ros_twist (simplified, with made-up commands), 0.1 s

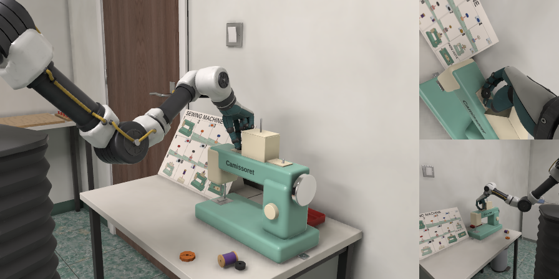R 610 -370 257, 1 -24 -97, 100 2 1, 22, tips 10 27 124, 25 63 125, 7 65 126, -10 42 56, -22 42 51. Base. Camera -429 -879 559, 84 49 -24, 51 -86 1

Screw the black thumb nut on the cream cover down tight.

twist: {linear: {x: 0.000, y: 0.000, z: 0.000}, angular: {x: 0.00, y: 0.00, z: 0.00}}
gripper: {position: 0.036}
thumb: {thumb_x: 0.014, thumb_y: -0.073, thumb_z: -0.008}
index: {index_x: 0.003, index_y: 0.077, index_z: 0.001}
middle: {middle_x: 0.002, middle_y: 0.068, middle_z: -0.008}
ring: {ring_x: 0.001, ring_y: -0.008, ring_z: 0.021}
little: {little_x: -0.004, little_y: -0.010, little_z: 0.011}
cmd_vel: {linear: {x: 0.000, y: 0.000}, angular: {z: 0.00}}
